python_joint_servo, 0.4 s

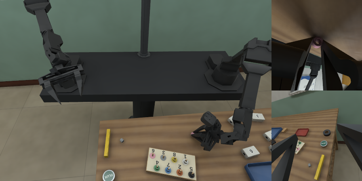R joints 26 -24 132 -45 -1 -132, 430 -285 1107, 85 43 -29, 44 -90 -6, 66. L joints 18 40 91 44 74 -131, 414 209 815, -43 -56 -71, 79 -61 0, 14. Camera 791 -69 1525, -68 1 -73, 1 100 0
right.servo_j([0.456, -0.416, 2.298, -0.780, -0.022, -2.301])
right.gripper.move(0.066)
left.servo_j([0.321, 0.690, 1.583, 0.767, 1.288, -2.293])
left.gripper.move(0.014)

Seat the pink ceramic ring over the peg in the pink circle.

left.servo_j([0.344, 0.596, 1.617, 0.739, 1.217, -2.353])
left.gripper.move(0.004)
